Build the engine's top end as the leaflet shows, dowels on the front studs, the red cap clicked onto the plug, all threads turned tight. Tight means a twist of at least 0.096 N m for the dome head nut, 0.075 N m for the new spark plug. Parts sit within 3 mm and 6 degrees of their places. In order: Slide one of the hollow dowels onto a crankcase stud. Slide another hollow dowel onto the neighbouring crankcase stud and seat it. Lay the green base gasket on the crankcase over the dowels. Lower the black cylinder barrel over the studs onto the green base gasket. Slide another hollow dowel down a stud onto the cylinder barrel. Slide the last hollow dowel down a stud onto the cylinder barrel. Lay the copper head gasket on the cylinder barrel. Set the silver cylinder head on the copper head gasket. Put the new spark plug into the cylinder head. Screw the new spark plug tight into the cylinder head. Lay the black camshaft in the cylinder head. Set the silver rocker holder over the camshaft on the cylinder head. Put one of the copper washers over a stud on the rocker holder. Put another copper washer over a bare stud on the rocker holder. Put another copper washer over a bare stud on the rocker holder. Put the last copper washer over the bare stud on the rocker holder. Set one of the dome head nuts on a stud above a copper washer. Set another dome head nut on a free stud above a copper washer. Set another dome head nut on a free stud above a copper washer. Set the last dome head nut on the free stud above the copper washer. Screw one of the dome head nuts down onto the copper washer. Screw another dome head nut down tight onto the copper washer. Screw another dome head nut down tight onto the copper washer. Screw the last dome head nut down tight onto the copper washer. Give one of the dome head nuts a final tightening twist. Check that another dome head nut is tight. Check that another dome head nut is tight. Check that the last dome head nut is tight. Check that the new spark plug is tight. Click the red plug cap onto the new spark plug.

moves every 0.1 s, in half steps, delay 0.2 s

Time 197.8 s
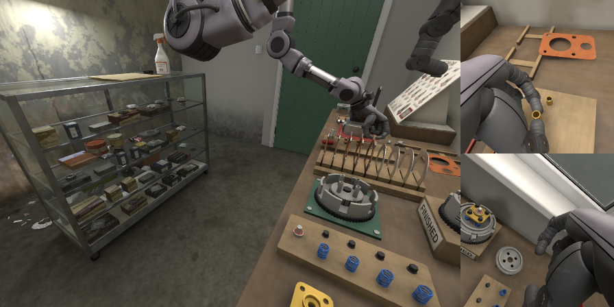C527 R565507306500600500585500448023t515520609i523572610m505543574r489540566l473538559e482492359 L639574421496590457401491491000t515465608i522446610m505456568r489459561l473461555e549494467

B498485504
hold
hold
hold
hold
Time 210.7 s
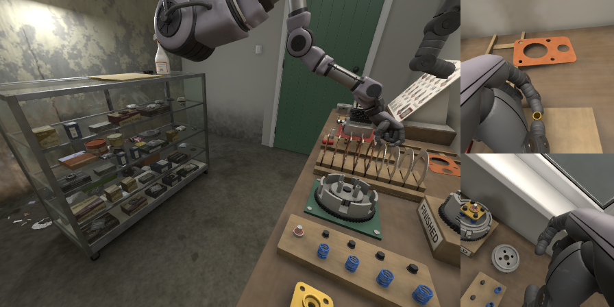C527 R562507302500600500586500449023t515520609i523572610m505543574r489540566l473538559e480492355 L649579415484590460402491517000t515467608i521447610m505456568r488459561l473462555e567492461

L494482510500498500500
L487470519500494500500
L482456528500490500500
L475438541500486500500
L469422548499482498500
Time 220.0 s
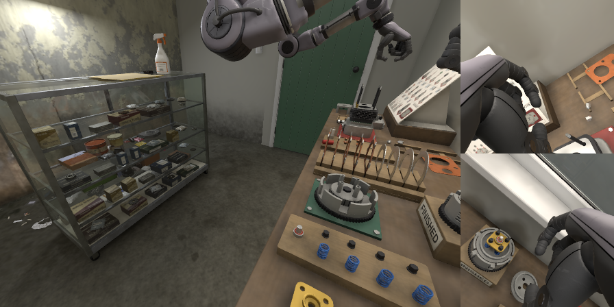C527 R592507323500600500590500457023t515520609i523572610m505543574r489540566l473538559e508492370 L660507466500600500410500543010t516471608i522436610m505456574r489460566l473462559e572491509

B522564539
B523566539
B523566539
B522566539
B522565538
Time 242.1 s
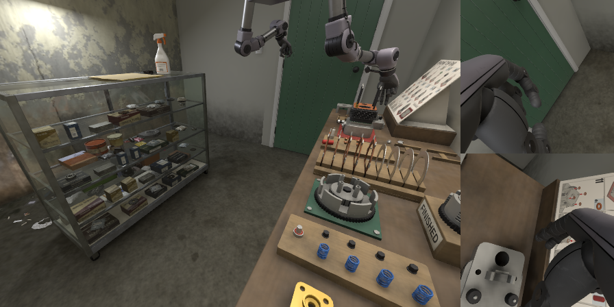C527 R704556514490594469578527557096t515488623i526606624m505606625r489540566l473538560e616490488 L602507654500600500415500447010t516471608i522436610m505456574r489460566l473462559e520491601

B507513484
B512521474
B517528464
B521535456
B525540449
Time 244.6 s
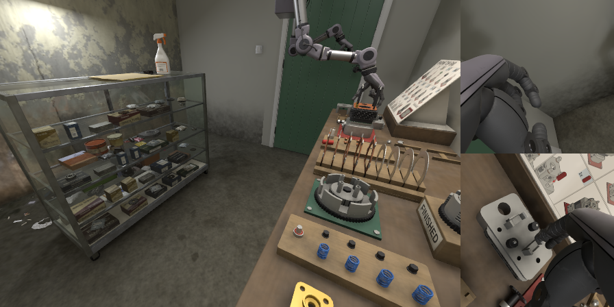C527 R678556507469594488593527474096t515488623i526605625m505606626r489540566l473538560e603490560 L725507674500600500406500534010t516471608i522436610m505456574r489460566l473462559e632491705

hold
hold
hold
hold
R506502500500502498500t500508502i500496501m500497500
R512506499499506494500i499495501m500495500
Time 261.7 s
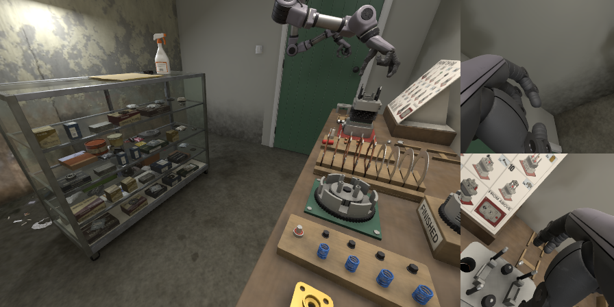C527 R653518470495600492587500451085t515497625i525596626m505597625r489540566l473538559e559456515 L723507677500600500405500532010t516471608i522436610m505456574r489460566l473462559e629491707

hold
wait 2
R498500502
R498502502
hold
hold
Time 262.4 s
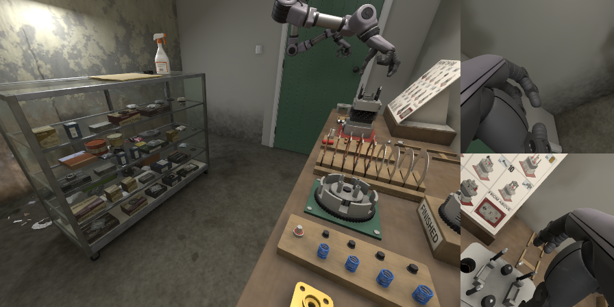C527 R653518470495600492587500451085t515497625i525596626m505597625r489540566l473538559e558456515 L723507677500600500405500532010t516471608i522436610m505456574r489460566l473462559e629491707

hold
R500496500 L500496500
R500482500e500482498 L500484500e500484500
R500466500e500464500 L500466500e500466500
R500454500e499452496 L500454500e502456500
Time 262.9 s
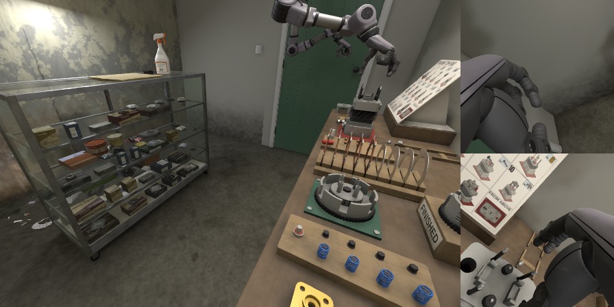C527 R653517470495600492587501451085t515497625i525596626m505597625r489540566l473538559e558456515 L723506677500600500405500532010t516471608i522436610m505456574r489460566l473462559e629491707

R500450500e496446493 L500450500e504458501
R500454500e499450494 L500454500e504460501
R500460500e500460500 L500460500e500460500
R500462500e500462502 L500462500e498460500
R500464500e501466504 L500466500e498458498
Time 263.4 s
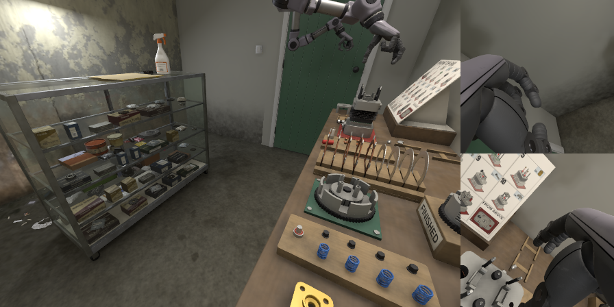C527 R653505470495600492587500451085t515497625i525596626m505597625r489540566l473538559e558443513 L723494677500600500405500532010t516471608i522436610m505456574r489460566l473462559e630481707

R500476500e504478509 L500476500e493462497
hold
hold
R500500500
hold
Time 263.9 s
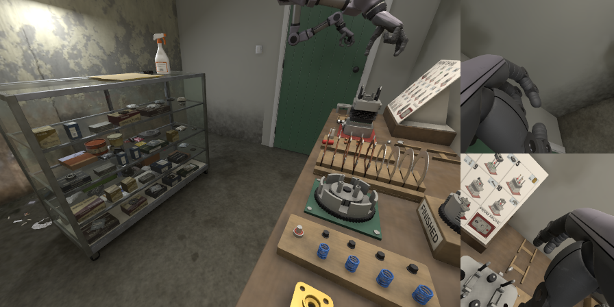C527 R653499470495600492587501451085t515497625i525596626m505597625r489540566l473538559e558437515 L723488677500600500405500532010t516471608i522436610m505456574r489460566l473462559e629472706

hold
B501498498
B505490492
B511477483
B517464474
B522453466
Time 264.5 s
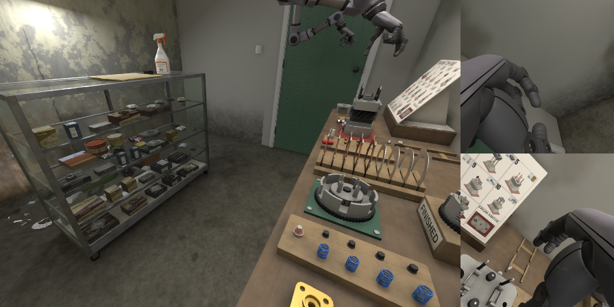C527 R652499468495600492587501451085t515497625i525596626m505597625r489540566l473538559e557437513 L724488675500600500405500532010t516471608i522436610m505456574r489460566l473462559e630472705

B525447461
B524447461
B523449462
B521456467
B516466475
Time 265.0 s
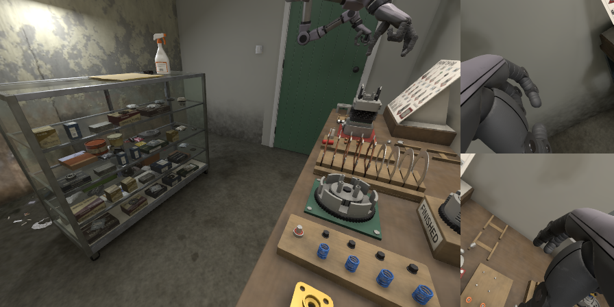C527 R630499431494600493579500439085t515497625i525596626m505597625r489540566l473538559e541437488 L730488626500600500411500545010t516471608i522436610m505456574r489460566l473462559e643472665

B511477483
hold
hold
hold
hold
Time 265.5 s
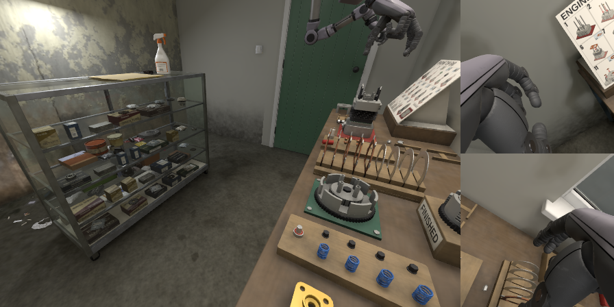C527 R617498414494600493575500434085t515497625i525596626m505597625r489540566l473538559e534437479 L730488601500600500414500551010t516471608i522436610m505456574r489460566l473462559e645472650

hold
hold
R500510504m500498500
R498522510500498500500t500504500i500497500m500495500
R497542521501496497500t500508500i499493500m500492500
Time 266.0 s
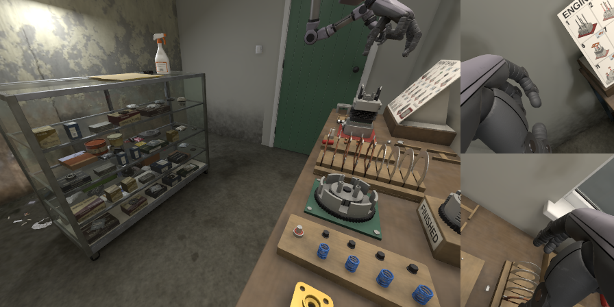C527 R617499415494600493575500434085t515497625i525596626m505597625r489540566l473538559e535437480 L730488603500600500414500551010t516471608i522436610m505456574r489460566l473462559e645472652

R495560531501494497500t500510500i499490500m500490500
R492582544503492496500t500510500i499490500m500489500
R492596548502490495500t500510500i499491500m500489500
R492606553502488495500t500510500i499490500m500489500
R491610555502488495500t500509500i499490500m500489500
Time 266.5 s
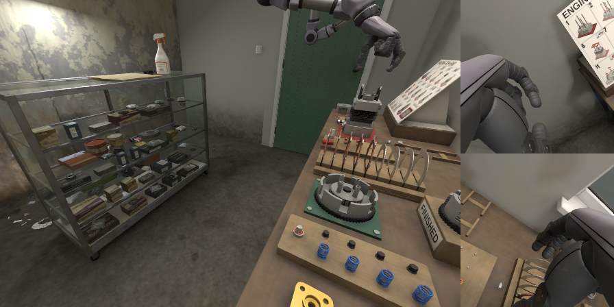C527 R616515423496600495578500438060t515508625i524585626m505583625r489540566l473538559e536449492 L730488603500600500414500551010t516471608i522436610m505456574r489460566l473462559e645472651

R492606553500490496500t500509500i499489500m500495500
R491610555500490496500t500508500i499494500m500495500
R491608555502490495500t500503500i500496500
R491602551502490495500i500498500m500499500
R494586543500492496500t500509498i500494499m500495499r500500499l500500499
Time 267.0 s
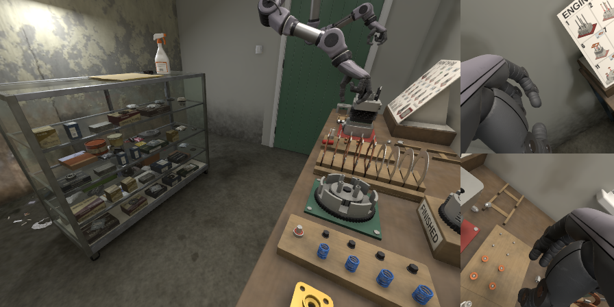C527 R614545438501600496584497447034t515522625i523571626m505571625r489540566l473538559e544463508 L730488603500600500414500551010t516471608i522436610m505456574r489460566l473462559e645472651

R496566533501492497500t500502500i500499500m500499500r500501500l500500501
R495548522t500501500i500501500
R497528512r500500501l500500501
R499512507500498500500m500501500
R499504503
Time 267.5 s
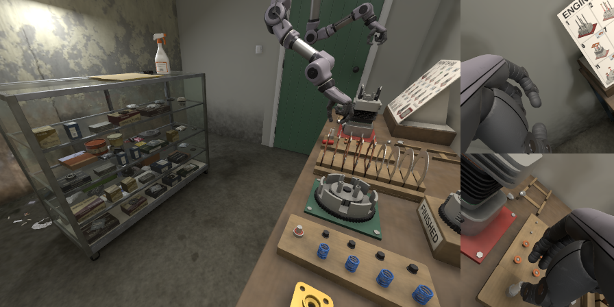C527 R612564448505600497587494452029t515525624i522569626m505569625r489541566l473538560e552467512 L730488603500600500414500551010t516471608i522436610m505456574r489460566l473462559e645472651

hold
hold
R497498495500498500500
R497498488
R496500486502496499500
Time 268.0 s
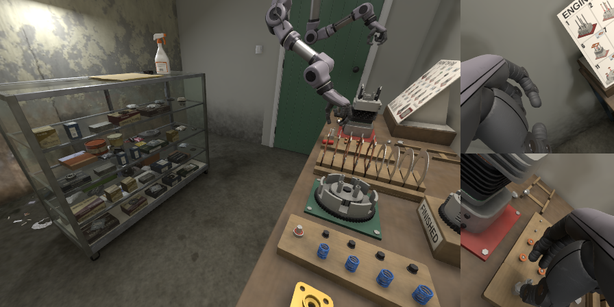C527 R612565448505600497588494453030t515525625i522569626m505569625r489540567l473538560e552467512 L730488603500600500414500551010t516471608i522436610m505456574r489460566l473462559e645472651

R498500490
R499500494500498500500
hold
R500500500
hold
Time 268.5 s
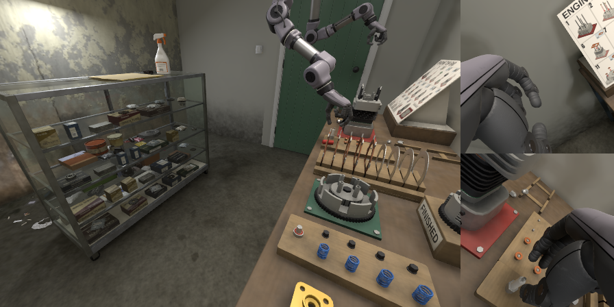C527 R612565446505600497589494455030t515525625i522569626m505569625r489540567l473538560e552466508 L730488603500600500414500551010t516471608i522436610m505456574r489460566l473462559e645472652

hold
R500510500
R500520500
R501526502
R501526502
R500526500
